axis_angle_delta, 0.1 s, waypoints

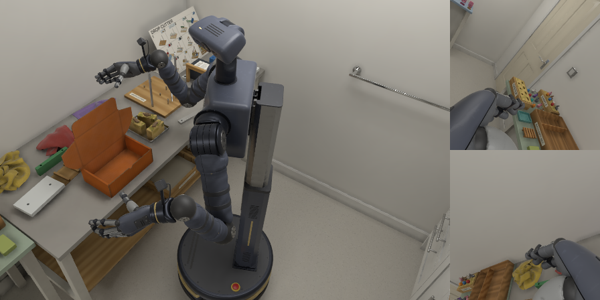R 524 -77 439, 45 85 -28, 85 -50 -14, 96, tips 15 -12 123, 21 106 124, 4 106 125, -13 107 122, -28 104 102. L 311 491 413, 87 -42 -25, -41 -91 7, 96, tips 15 12 123, 21 -106 124, 4 -106 125, -13 -107 122, -28 -104 102. Base. Camera -74 1093 1312, 7 -71 -70, -99 -14 4

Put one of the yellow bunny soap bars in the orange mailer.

right position: -0.2 0.0 -0.3; rotation: -0.37 -0.65 0.67 3.0; middle: 0.0 -0.2 0.0; ring: 0.0 -0.2 0.0
left position: 0.0 0.0 0.0
